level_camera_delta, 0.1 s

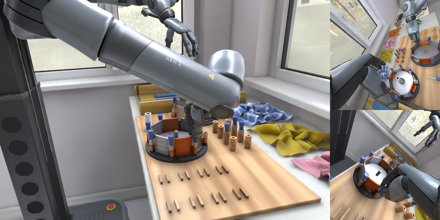R 73 273 571, -2 100 8, -24 -8 97, 5, tips 16 36 124, 25 59 125, 6 57 124, -14 43 56. L 51 93 923, 1 100 0, -81 1 59, 96, tips 17 13 122, 29 -106 123, 6 -107 125, -18 -107 121. Base. Camera 368, -1 34 94, 100 4 0

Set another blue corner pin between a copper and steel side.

R500500500500500500495t500499500i500501500m500501500r500500500 L500500500t500500500 B500500500
